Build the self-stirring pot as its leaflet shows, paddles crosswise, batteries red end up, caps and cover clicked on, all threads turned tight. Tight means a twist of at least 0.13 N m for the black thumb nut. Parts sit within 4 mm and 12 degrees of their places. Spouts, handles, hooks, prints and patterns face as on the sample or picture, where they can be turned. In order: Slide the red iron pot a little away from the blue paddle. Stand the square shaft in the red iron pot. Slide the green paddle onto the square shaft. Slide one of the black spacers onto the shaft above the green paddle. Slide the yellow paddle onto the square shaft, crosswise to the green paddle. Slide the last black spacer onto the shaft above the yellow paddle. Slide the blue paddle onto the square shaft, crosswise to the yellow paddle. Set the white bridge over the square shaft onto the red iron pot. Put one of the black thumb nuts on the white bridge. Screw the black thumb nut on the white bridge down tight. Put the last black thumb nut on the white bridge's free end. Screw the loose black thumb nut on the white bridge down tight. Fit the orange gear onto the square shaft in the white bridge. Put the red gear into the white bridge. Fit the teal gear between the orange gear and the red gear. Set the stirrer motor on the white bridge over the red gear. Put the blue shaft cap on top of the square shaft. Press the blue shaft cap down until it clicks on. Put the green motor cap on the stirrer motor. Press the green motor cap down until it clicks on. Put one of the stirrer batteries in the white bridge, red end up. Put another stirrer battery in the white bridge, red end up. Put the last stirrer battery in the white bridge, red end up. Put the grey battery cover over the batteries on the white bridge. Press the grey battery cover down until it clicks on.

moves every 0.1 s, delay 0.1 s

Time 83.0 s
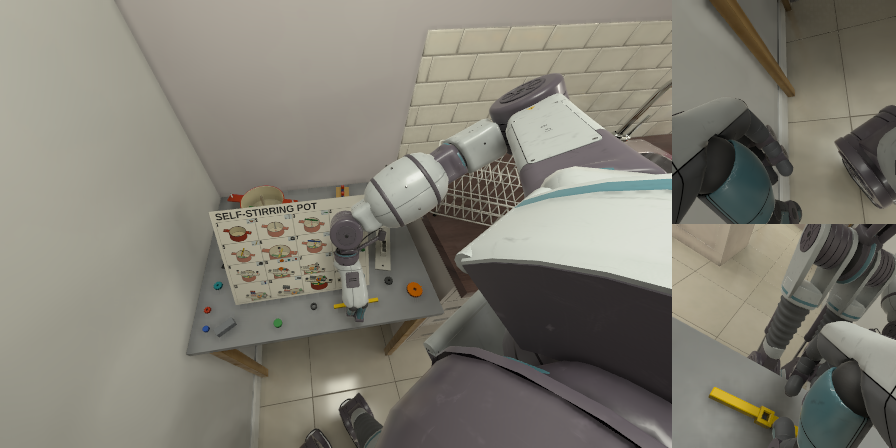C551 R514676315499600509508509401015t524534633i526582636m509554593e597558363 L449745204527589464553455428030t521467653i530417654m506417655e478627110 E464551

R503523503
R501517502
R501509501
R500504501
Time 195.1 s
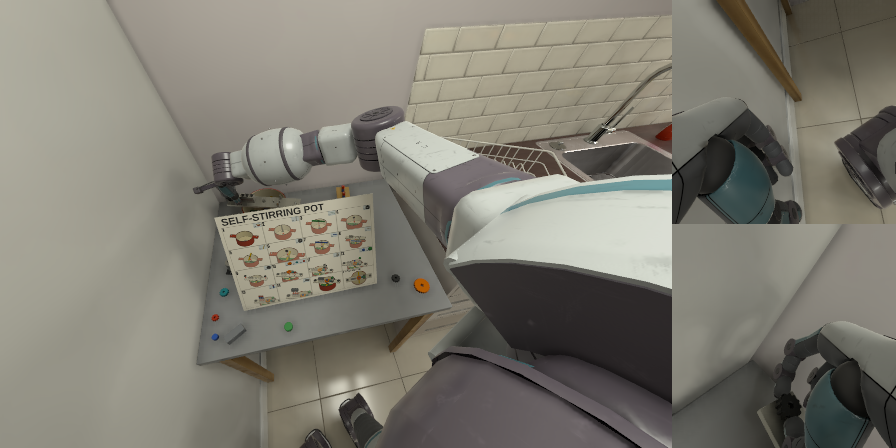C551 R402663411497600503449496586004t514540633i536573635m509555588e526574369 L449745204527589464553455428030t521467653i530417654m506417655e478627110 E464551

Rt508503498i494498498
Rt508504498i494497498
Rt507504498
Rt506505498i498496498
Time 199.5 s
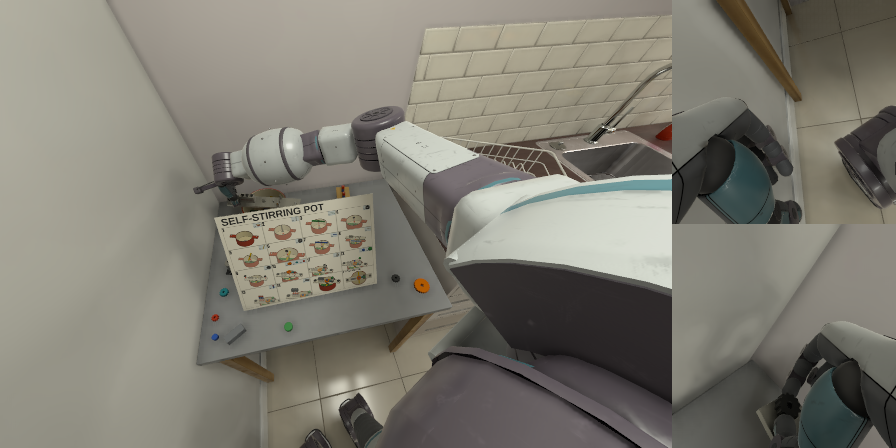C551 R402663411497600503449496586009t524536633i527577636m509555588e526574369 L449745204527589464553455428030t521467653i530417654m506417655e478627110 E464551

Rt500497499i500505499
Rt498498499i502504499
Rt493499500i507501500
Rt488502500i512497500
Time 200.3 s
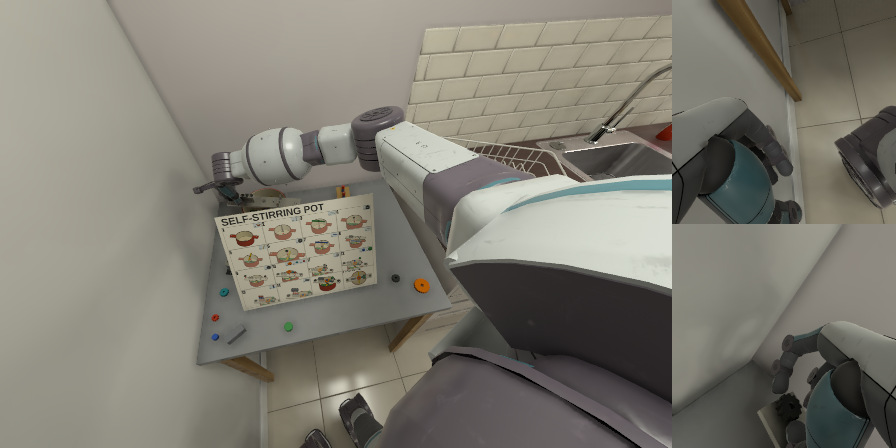C551 R402663411497600503449496586007t509537633i541576635m509555588e526574369 L449745204527589464553455428030t521467653i530417654m506417655e478627110 E464551

Rt504508499i495493498
Rt504505499
Rt505504499i497497498
Rt505503498i496498498
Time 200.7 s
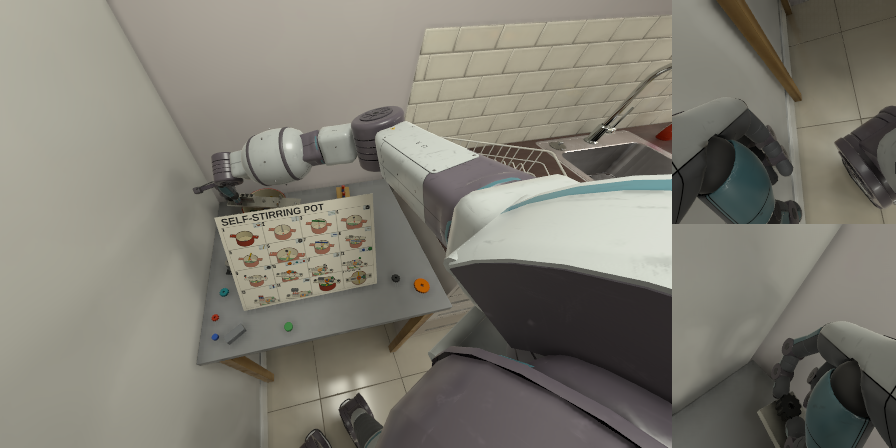C551 R402663411497600503449496586002t512541633i538572635m509555588e526574369 L449745204527589464553455428030t521467653i530417654m506417655e478627110 E464551

Rt507502498i495498498
Rt508502498i494498498
Rt508503498i494498498
Rt508504498i494497498
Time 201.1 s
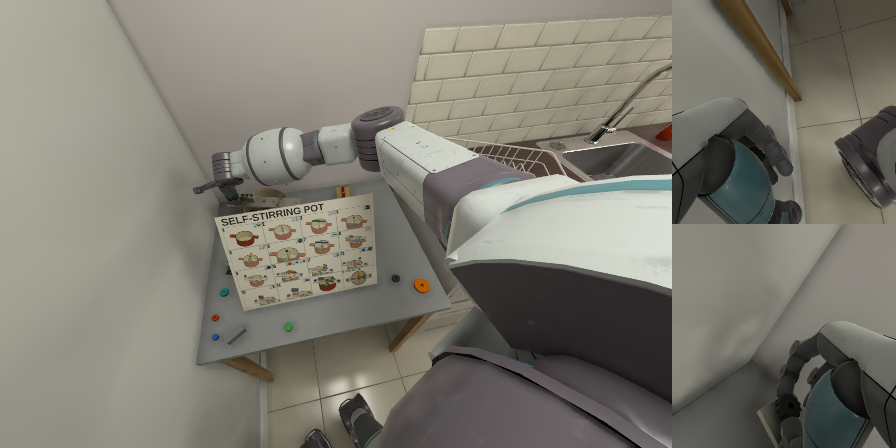C551 R402663411497600503449496586007t517538633i533575635m509555588e526574369 L449745204527589464553455428030t521467653i530417654m506417655e478627110 E464551

Rt507504498
Rt506504498i497496498
Rt502499500i498501500
Rt501498500i499504500
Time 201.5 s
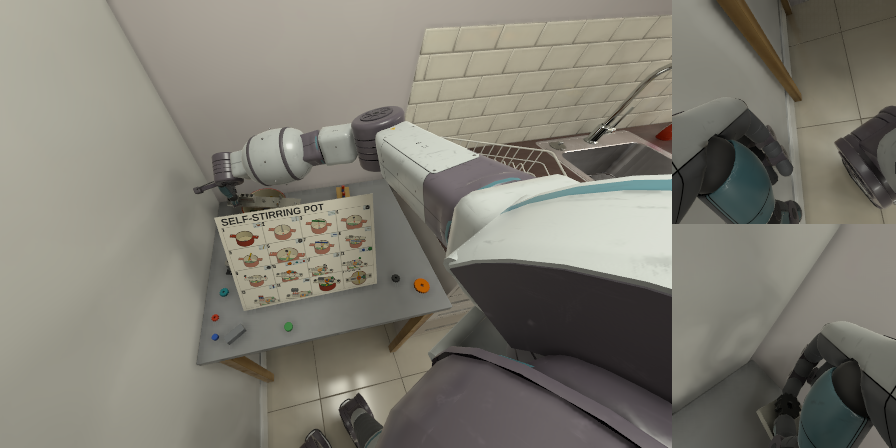C551 R402663411497600503449496586010t524536633i526577636m509555588e526574369 L449745204527589464553455428030t521467653i530417654m506417655e478627110 E464551

Rt500497500i501504500
Rt495499499i505502499
Rt490501500i510499500
Rt486503500i513496500
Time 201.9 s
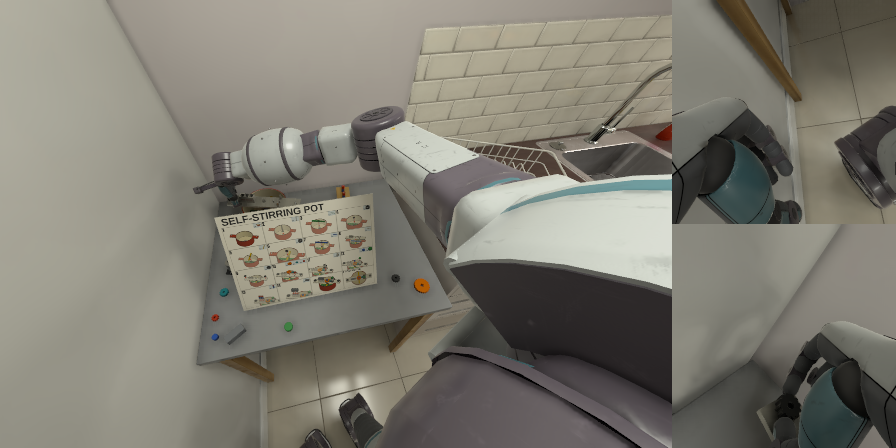C551 R402663411497600503449496586014t521534633i530581635m509555588e526574369 L449745204527589464553455428030t521467653i530417654m506417655e478627110 E464551

Rt488504500i510495500
Rt495505500i504494500
Rt501507499i498493499
Rt504508499i496492498
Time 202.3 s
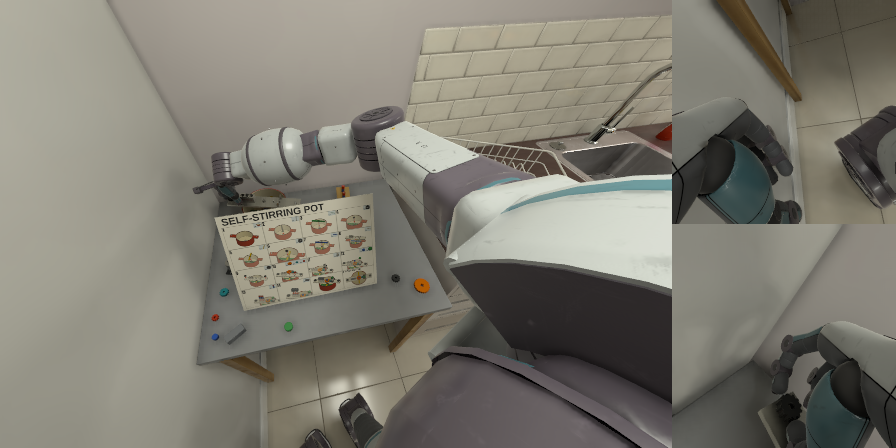C551 R402662411497600503449496586006t510538633i541575635m509555588e526574369 L449745204527589464553455428030t521467653i530417654m506417655e478627110 E464551

Rt505506499i496495498
hold
Rt505503499i496498499
Rt506502498i495498498
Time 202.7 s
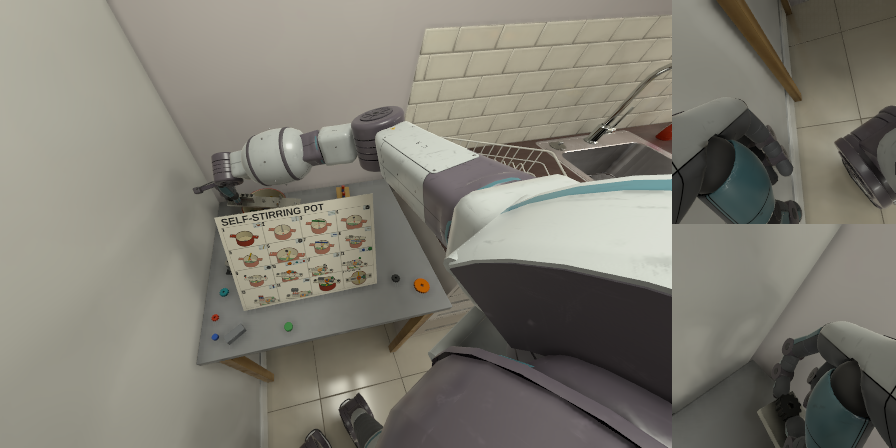C551 R402663411497600503449496586002t512541633i538572635m509555588e526574369 L449745204527589464553455428030t521467653i530417654m506417655e478627110 E464551

Rt508502498i495498498
Rt508503498i495498498
Rt508503498i495498498
Rt508504498i495497498
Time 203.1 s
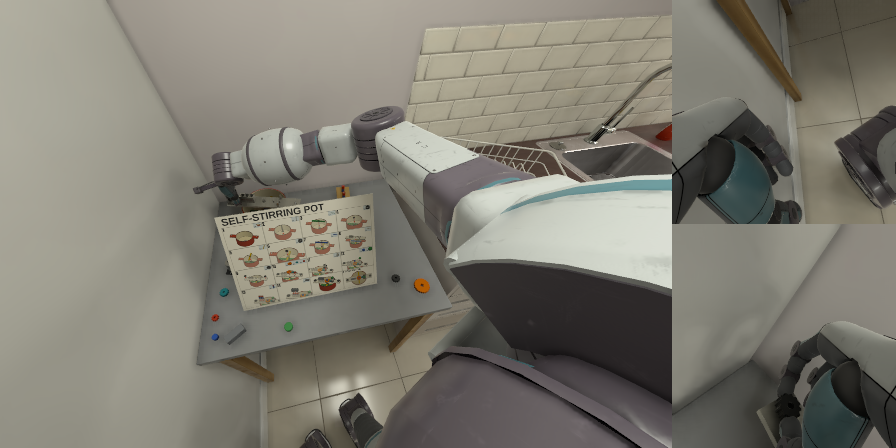C551 R402663411497600503449496586007t519538633i532575636m509555588e526574369 L449745204527589464553455428030t521467653i530417654m506417655e478627110 E464551

Ri496496498
Rt503499500i497501500
Rt501498500i498503500
Rt501497500i500505500
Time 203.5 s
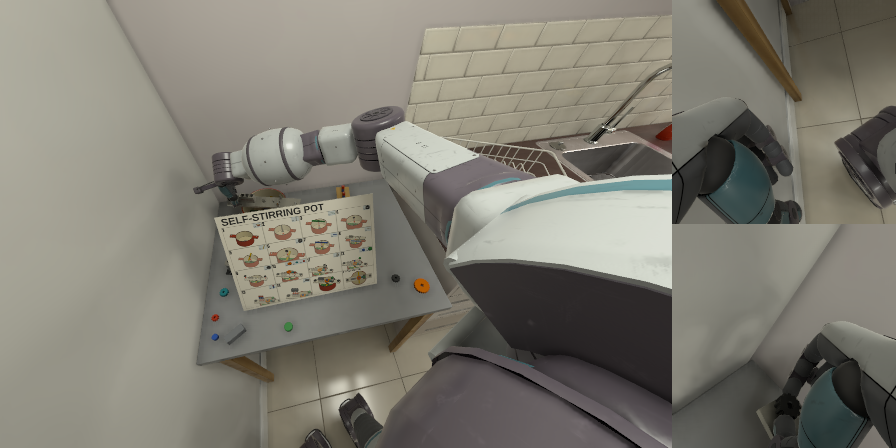C551 R402663411497600503449496586010t524536634i527578636m509555588e526574369 L449745204527589464553455428030t521467653i530417654m506417655e478627110 E464551

Rt498498500i503503500
Rt492500500i508500500
Rt487502500i512496500
Rt487504500i512494500
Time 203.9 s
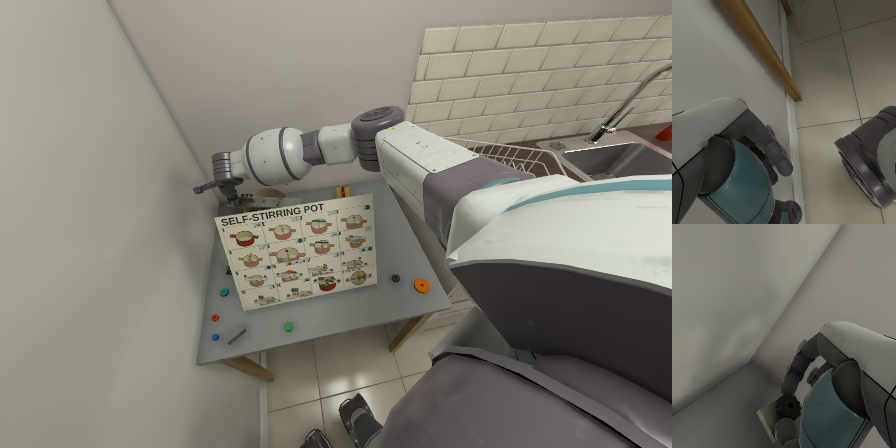C551 R402663411497600503449496586013t519534633i532581636m509555588e526574369 L449745204527589464553455428030t521467653i530417654m506417655e478627110 E464551

Rt492505500i506494500
Rt498506500i500494499
Rt503508499i496493498
Rt505508498i496493498
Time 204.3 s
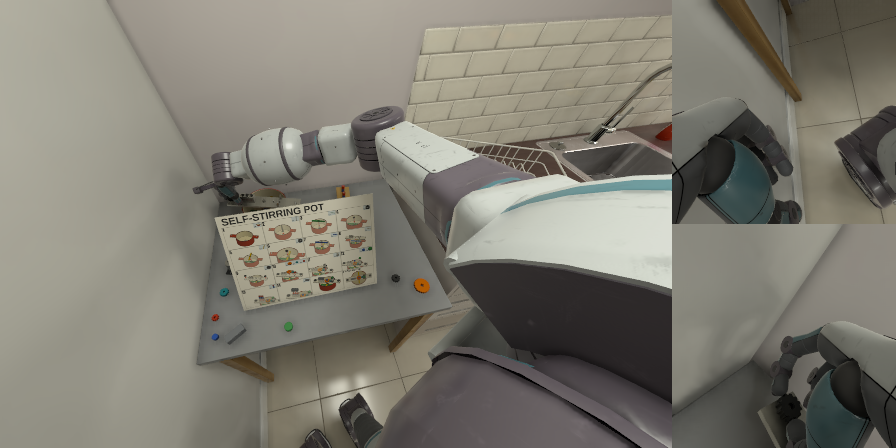C551 R402662411497600503449496586004t510540633i540573635m509555588e526574369 L449745204527589464553455428030t521467653i530417654m506417655e478627111 E464551

Rt505505499i497496499
Rt505503499i497497499
Rt506503499i496498498
Rt507502498i495498498
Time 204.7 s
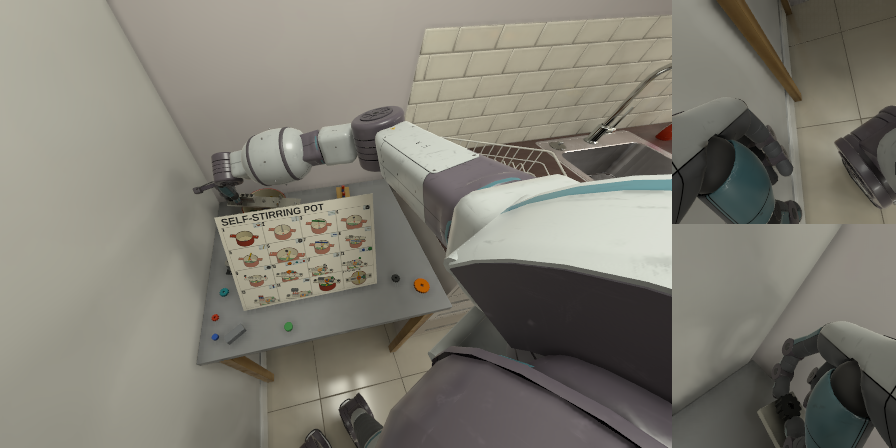C551 R402662411497600503449496586003t513540634i538572636m509555588e526574369 L449745204527589464553455428030t521467653i530417654m506417655e478627110 E464551

Rt508503498i494498498
Rt508503498i493498498
Rt508504498i494497498
Rt507504498i496497498
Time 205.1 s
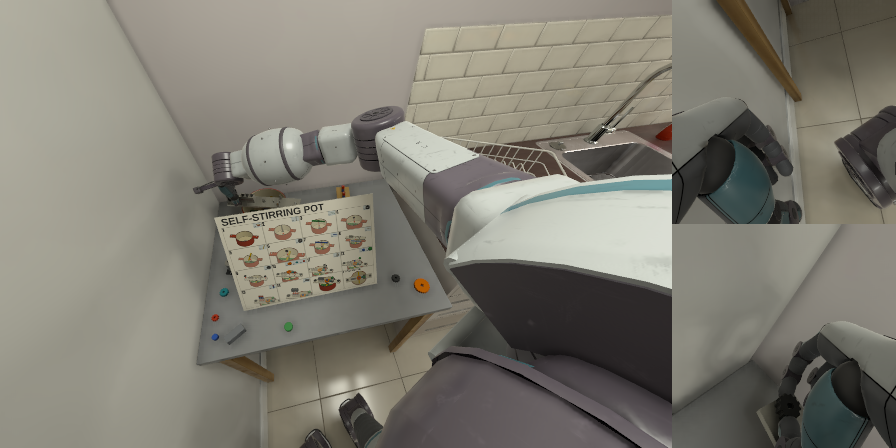C551 R402663411497600503449496586008t520537634i530576636m509555588e526574369 L449745204527589464553455428030t521467653i530417654m506417655e478627110 E464551

Rt505505498i498496498
Rt502503498i499497498
Rt501500499i500502499
Rt501497500i500505500
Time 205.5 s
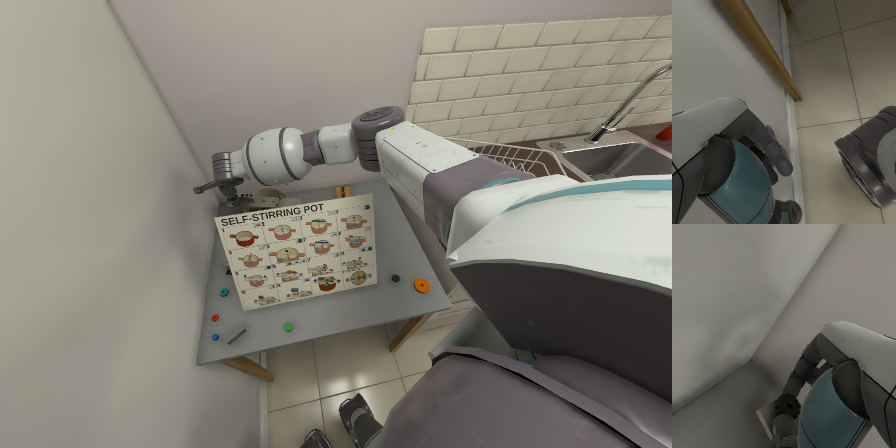C551 R402663411497600503449496586009t524536633i527577635m509555588e526574369 L449745204527589464553455428030t521467653i530417654m506417655e478627110 E464551

hold
Rt500498500
hold
hold
hold
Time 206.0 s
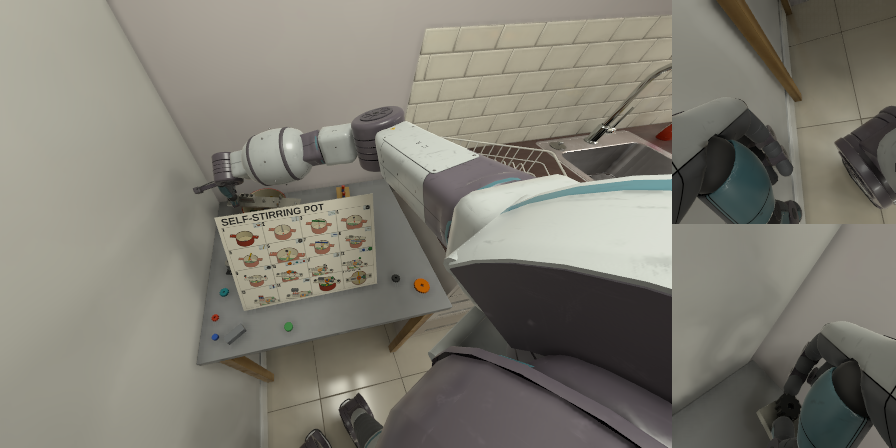C551 R402663411497600503449496586015t525533633i527582635m509555588e526574369 L449745204527589464553455428030t521467653i530417654m506417655e478627110 E464551

Ri499502500m500500502
Rt500499500m500499505
hold
Rt500503500i500496500
Rt499505500i500495500
Rt500504500i501495500
